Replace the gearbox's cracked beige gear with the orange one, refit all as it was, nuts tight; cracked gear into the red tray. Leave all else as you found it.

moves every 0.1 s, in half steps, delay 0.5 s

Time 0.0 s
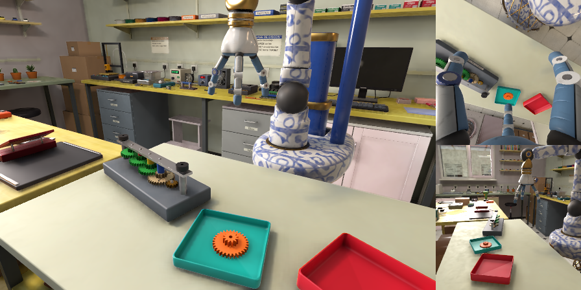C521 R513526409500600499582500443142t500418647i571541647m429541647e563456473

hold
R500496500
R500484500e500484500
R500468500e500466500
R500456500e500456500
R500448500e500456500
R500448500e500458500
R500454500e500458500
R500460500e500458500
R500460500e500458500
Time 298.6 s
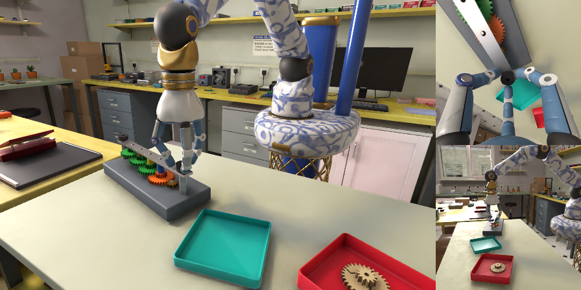C521 R483554367500600500598500481032t500476647i521512647m479512646e524457428

R500500500500506500500t500499500i500500499m504498500
R500500500500518500500t500503499i497499499m502499499
R500500500500536500500t500508497i493496496m506497496
R500500500500566500500t500509496i489495495m508495495
R500500500500594500500t500508497
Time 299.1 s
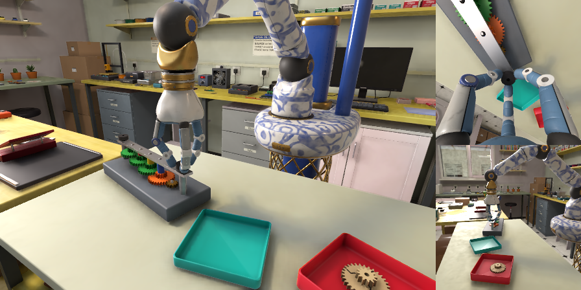C521 R483554367500600500598500479024t500480647i518510647m483510647e524457428

R502500501500608500500m508494496
R502500501500610500500t500508497i488494495m509493495
R500500500500610500500t500509496i488494494m511492494
R500500500503610499500t500510496i487493494
R500500500503610499500i487494494
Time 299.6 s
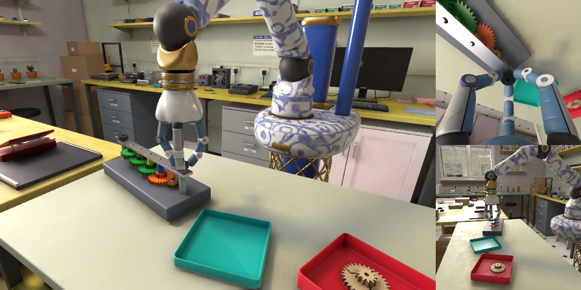C521 R483555367500600500583500444021t500481646i517509646m485510646e525457427

R500500500500610500500
R502500501499610502500
R502500501502610501500
R500500500502610501500e526508479
R500500500500610500500
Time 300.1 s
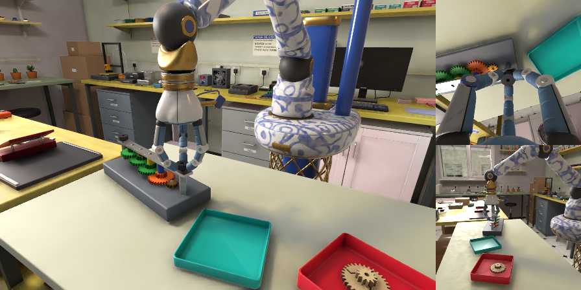C521 R483555367501600500495500400021t500482646i516509646m485510646e531457423

R501498503500610500500
R501500503500610500500
R502500501502610501500
R502500501502610501500
R502500501500608500500
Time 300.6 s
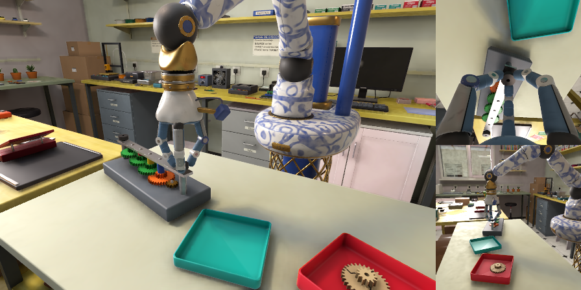C521 R483555367500600500412500453020t500482646i516510646m484510646e537458418

R502500501500608500500e524516478
R502500501502610501500
R502500501502610501500
R502500501500610500500
R502500501500610500500
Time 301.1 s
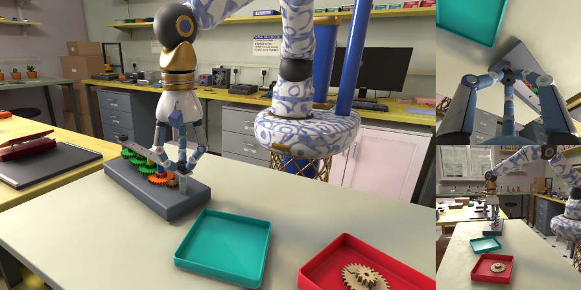C521 R483555367500600499414500551021t500482646i516510646m485510646e542461413

R502500501500610500500
R502500501502610501500
R502498501503610499500i486494493m510492495
R500500500500602500500
R500500500500564500500
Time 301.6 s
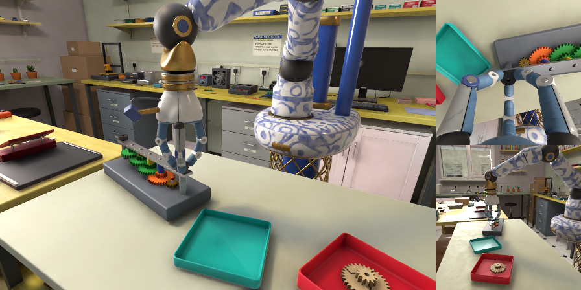C521 R483555367500600499500501600021t500482646i516509646m485510646e548465408

R502498501500524500500
hold
hold
R500498500500496500500t500505498i493497497m505496498
R500498500500492500500t500501500i500500501m501500500
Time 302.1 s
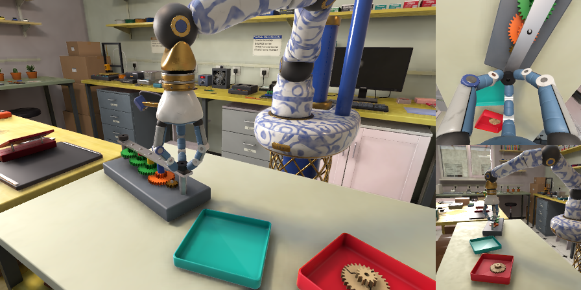C521 R483555367500600499582500557021t500482647i516509646m485510646e552469404

R500496500500480500500t500499500i501500500m499501500e500500500
R500498500500462500500t500498500i501501500m499501500
R502498501500430500500t500498499i502501499m498501499
R502498501500404500500t500498499i502501499
R500500500500392500500t500497500i503501500m497502500
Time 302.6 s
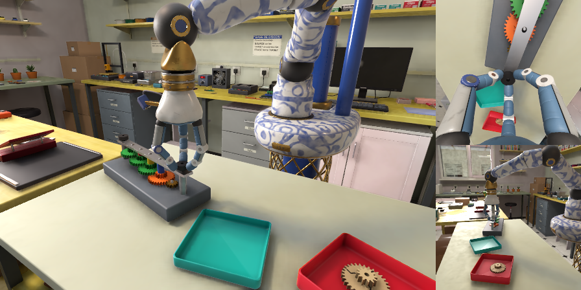C521 R483555367500600499584500555021t500481647i516510646m484510646e552470403

R500500500500390500500t500497500i502501500
R500498500498390499500t500498500i502501500m498501500
R499500502498388499500m498500500e483486515
R500500500500388500500
R501500498500388500500
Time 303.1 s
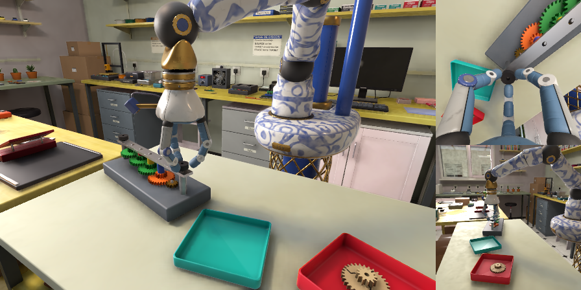C521 R483554367500600500538500592027t500478646i519511646m482511646e551467405

R500498500500390500500
R499500502499390497500
R500500500498390499500
R500500500500390500500
R500498500500390500500
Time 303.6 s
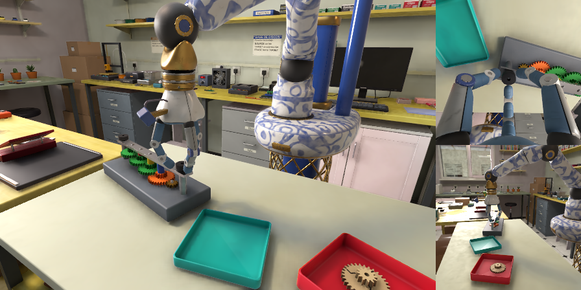C521 R483555367500600500440500580032t500476646i521512646m479512646e546463410

R500498500498390499500
R499500502498388499500
R499500502500390500500
R500500500500390500500e482498512
R500500500500390500500
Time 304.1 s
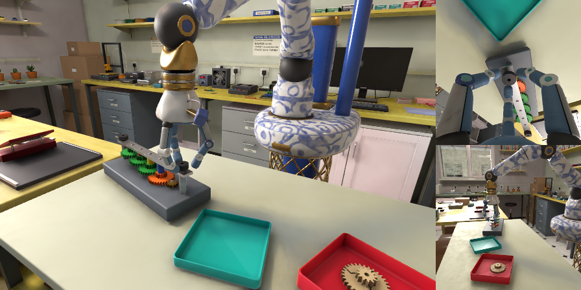C521 R483555367500600500401500489033t500475646i521512646m479512646e540459415

R501500498500390500500
R500498500499390497500
R500498500499390497500
R500500500500390500500
R500500500499388502500
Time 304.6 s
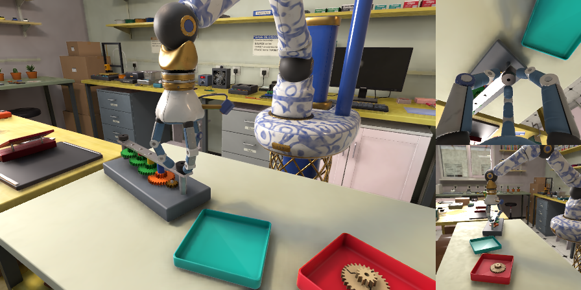C521 R483555367500600500459500409033t500475646i521512646m479512646e534457420

R500500500498388499500
R499500502498390499500
R500500500500398500500
R502498501500436500500
R500500500500476500500
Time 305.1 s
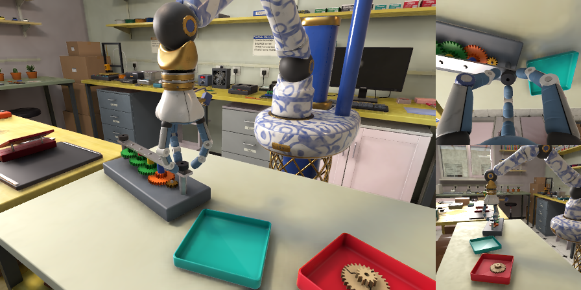C521 R483555367500600500557500418033t500475646i521512646m479512646e528457425

hold
R500500500
Rt500502500i498499500m502499500
R500500500500502500500t500505500i496498500m504498500
hold
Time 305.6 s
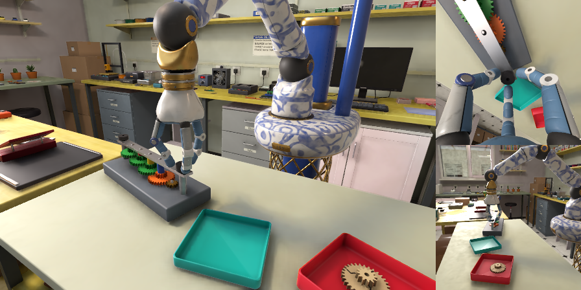C521 R483554367500600500599500485033t500475646i521512646m479512646e523457429

R500500500500504500500t500505500i496498500m504498500
R502500501t500499500i496498500m504498500
R502500501500504500500t500499500i501500500m504498500
R500500500500506500500t500502500i499499500m501500500
R500500500500518500500t500506498i494497497m505497497e510498492
R500500500500536500500t500509497i490495496m508495496
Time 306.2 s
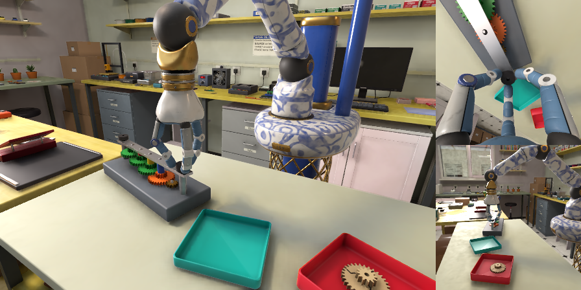C521 R483555367500600500599500485026t500479647i518511646m482510646e523457429

R500500500500566500500t500507497i492496496m507495496
R500500500500594500500t500507497i491496496m507495496
R502500501502608501500t500507497m508494496
R502500501502610501500t500508497i490495495m509493495
R502500501500610500500t500509496i489494494m510492494
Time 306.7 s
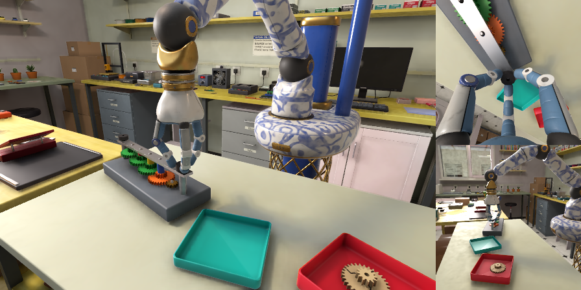C521 R483555367500600500597500477023t500480647i517510647m484510647e524457428

R502500501500612500500t500510496i488494494m511492494
R502500501500610500500
R502500501500610500500i489494495
R502500501500612500500t500509496
R502500501503610499500
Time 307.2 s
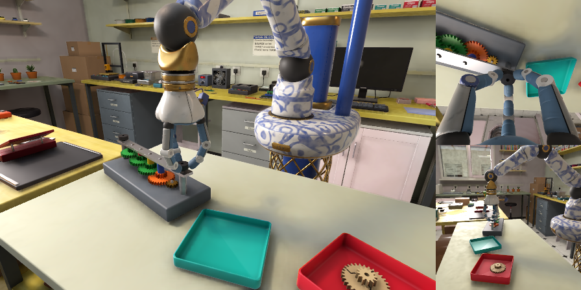C521 R483555367500600500548500412021t500481646i516509646m485510646e529457424

R502500501501610498500
R502500501500610500500
R502500501502612501500e529510478
R502500501502610501500
R502500501500610500500
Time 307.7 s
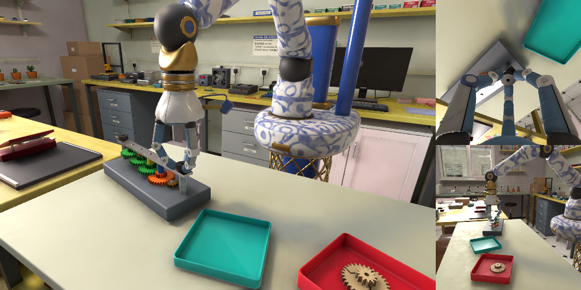C521 R483555367500600499449499414021t500482646i516510646m485510646e534457420

R502500501500610500500
R503500499502610501500
R503500499502610501500
R502500501500610500500
R502500501500610500500
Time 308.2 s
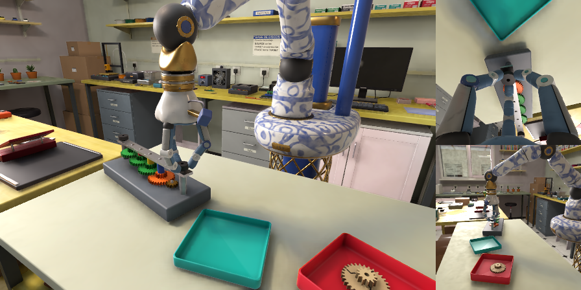C521 R483555367500600500400500500021t500482646i516510646m485510646e540460415

R502500501500610500500
R503500499502610501500i487494494m509491494e524520478
R502500501502612501500
R501500498500612500500
R500498500500610500500
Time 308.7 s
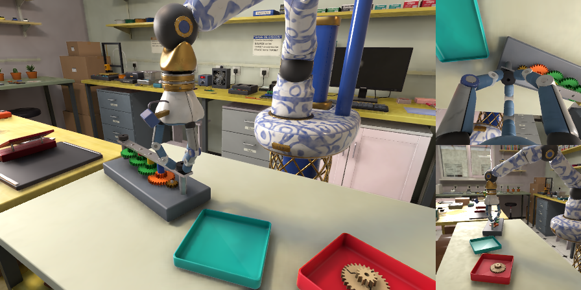C521 R483555367500600500449501586020t500482646i516510646m485510646e545463410

R500500500502602501500
R500500500502564501500
R500498500500524500500
Rt500508497i490495495m507492496
Rt500507497i492496496m506493497
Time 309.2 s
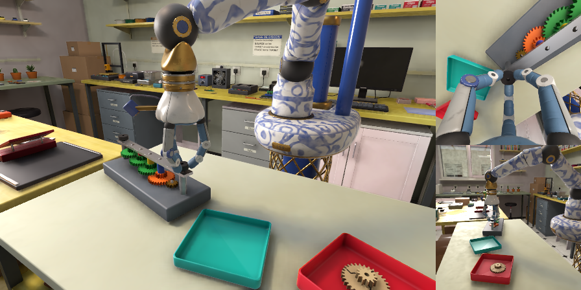C521 R483555367500600499548500588020t500481646i516509646m486510646e551468405

Rt500505498i494497497m504495498
R500498500500498500500t500502499i498499499m502498499
R500498500500492500500t500499500i501500500m500500499
R500498500500480500500t500499500i501501500m499501500
R500498500500462500500t500498500i501501500e498496503
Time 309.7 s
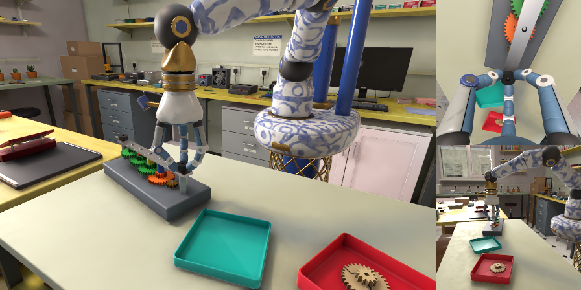C521 R483555367500600500584500554020t500481646i516510646m485509646e553470403

R502498501500430500500t500498500i502501500m498501500
R502500501500404500500t500497500i502501500m498502500
R499500502498392499500
R500500500498390499500i502501500m498501500
R500498500500388500500m498501500
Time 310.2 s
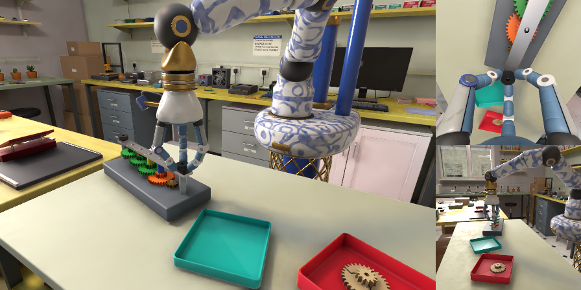C521 R483555367500600500580500560024t500479647i517511647m484510646e552470403

R500498500500388500500m498500500e484488514
R500500500500388500500i501500500
R500500500500388500500m499500500
R500498500498390499500
R500500500499390497500
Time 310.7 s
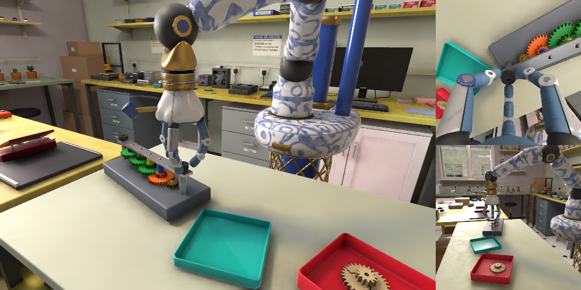C521 R483555367500600499508501600030t500476647i520512647m481512646e549465407

R500500500500390500500
R500500500500390500500
R500498500500390500500
R499500502498390499500
R499500502499390497500
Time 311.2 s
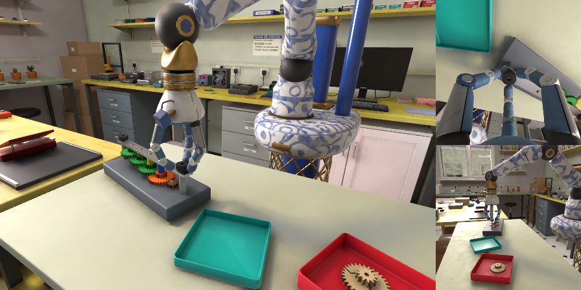C521 R483555367500600499417500556032t500476647i521512647m479512646e544461412

R500498500500390500500e482496512
R500500500500390500500
R502500501500390500500
R500500500500390500500
R500500500498388499500
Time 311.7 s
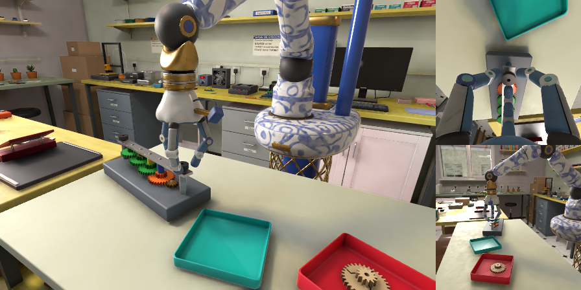C521 R483555367500600499410500457032t500476647i521512647m479512646e538458417

R500498500498388499500
R500498500500390500500
R500500500500390500500
R500500500500390500500
R500500500500390500500
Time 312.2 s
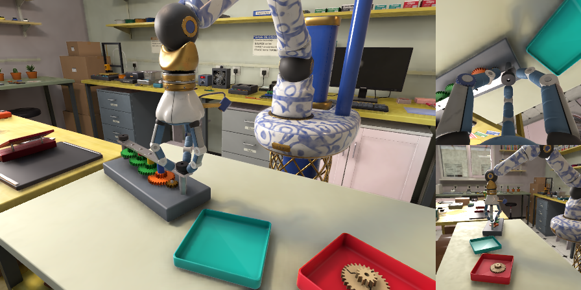C521 R483555367500600500490500400032t500476647i521512647m479512646e532457422

R500500500500396500500e483502511
R500500500500434500500
hold
hold
R500498500500500500500
